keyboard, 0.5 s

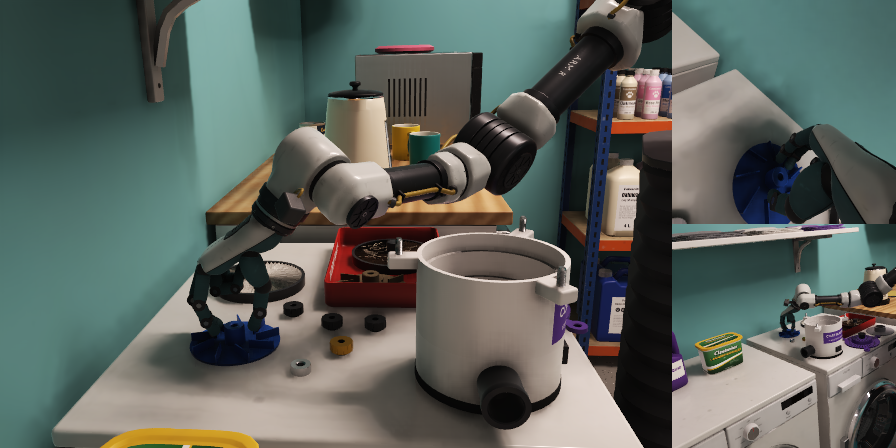R -138 324 673, 0 100 0, -100 0 -1, 33, tips 15 23 124, 24 70 125, 6 71 125, -10 40 66, -21 39 59. Base. Camera 354, -1 28 96, 100 3 0

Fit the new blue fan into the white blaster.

> w1 x15 thumb 0 3 0 index 0 -6 0 middle 0 -6 0
